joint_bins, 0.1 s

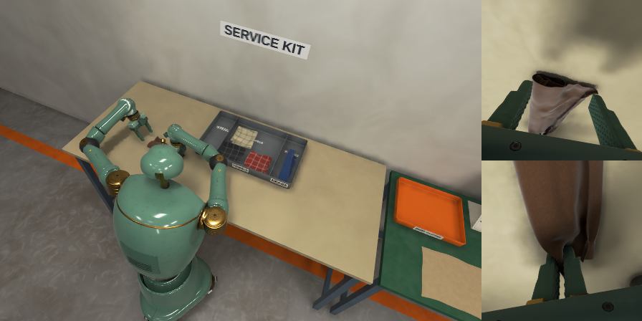R joints 108 -16 -81 66 128 -122 -143, 497 147 16, 0 -1 -100, 100 -6 0, 7. L joints 99 69 -64 87 152 -124 -28, 539 388 61, -3 -40 -91, 100 -7 0, 70. Torso joints 149. Base. Camera -351 -469 1287, 60 17 -78, 36 -93 7

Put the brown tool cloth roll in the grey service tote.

128 129 129 130 127 129 128 17 128 128 128 131 127 130 130 161 128 128 128 128
